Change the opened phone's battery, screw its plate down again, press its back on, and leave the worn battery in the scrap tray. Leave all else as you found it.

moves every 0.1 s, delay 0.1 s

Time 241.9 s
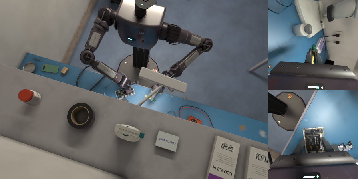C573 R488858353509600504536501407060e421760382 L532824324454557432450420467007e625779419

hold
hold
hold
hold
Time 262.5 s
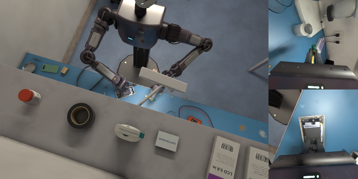C573 R479862350500600500535500406022e420765384 L532824325454557432450420467007e625779419

hold
hold
hold
hold
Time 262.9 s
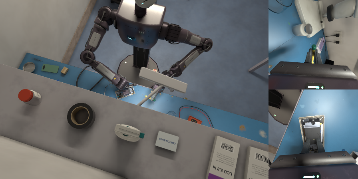C573 R479862350500600500535500406022e420765384 L532824325454557432450420467007e625779419

hold
hold
hold
hold
hold
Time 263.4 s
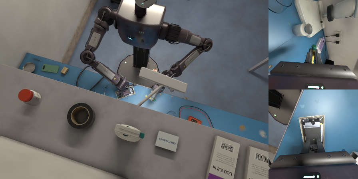C573 R479862350500600500535500406022e420765384 L532824325454557432450420467007e625779419

hold
hold
hold
hold
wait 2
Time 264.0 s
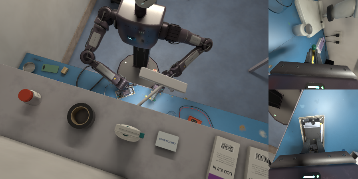C573 R479862350500600500535500406022e420765384 L532824325454557432450420467007e625779419

hold
hold
hold
hold
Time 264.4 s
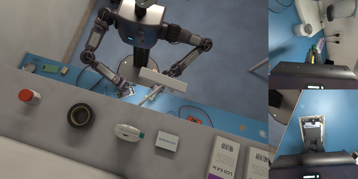C573 R479862350500600500535500406022e420765384 L532824325454557432450420467007e625779419

hold
hold
hold
hold
